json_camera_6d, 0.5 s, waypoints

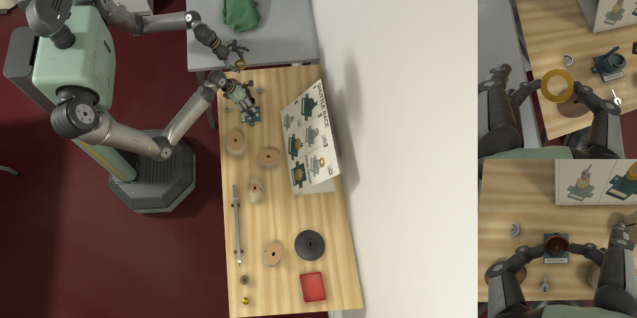R 56 -262 1608, 62 26 74, 12 90 -42, 35, tips 0 -28 129, 23 89 140, 0 24 131, -23 78 145. L 3 -450 1682, 68 42 60, -27 91 -33, 46, tips 0 33 144, 23 -78 145, 0 -31 146, -23 -78 145. Base. Camera 1548, -4 -35 -94
{"right": {"position": [0.056, -0.262, 1.608], "rotation": [0.778, -0.348, -0.523, 0.124, 0.901, -0.416], "gripper": 0.035, "thumb": [0.000, -0.028, 0.129], "index": [0.023, 0.089, 0.140], "middle": [0.000, 0.024, 0.131], "ring": [-0.023, 0.078, 0.145]}, "left": {"position": [0.003, -0.450, 1.682], "rotation": [0.681, -0.065, -0.729, -0.267, 0.905, -0.330], "gripper": 0.046, "thumb": [0.000, 0.033, 0.144], "index": [0.023, -0.078, 0.145], "middle": [0.000, -0.031, 0.146], "ring": [-0.023, -0.078, 0.145]}, "base": [0.000, 0.000, 0.000]}

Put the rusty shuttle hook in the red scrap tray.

{"right": {"position": [0.055, -0.263, 1.608], "rotation": [0.778, -0.348, -0.523, 0.124, 0.901, -0.416], "gripper": 0.020, "thumb": [0.000, -0.021, 0.126], "index": [0.023, 0.089, 0.140], "middle": [0.000, 0.012, 0.126], "ring": [-0.023, 0.079, 0.145]}, "left": {"position": [0.002, -0.451, 1.682], "rotation": [0.681, -0.066, -0.729, -0.267, 0.905, -0.331], "gripper": 0.031, "thumb": [0.000, -0.001, 0.132], "index": [0.023, -0.078, 0.145], "middle": [0.000, 0.016, 0.123], "ring": [-0.023, -0.078, 0.145]}, "base": [0.021, -0.033, 0.038]}
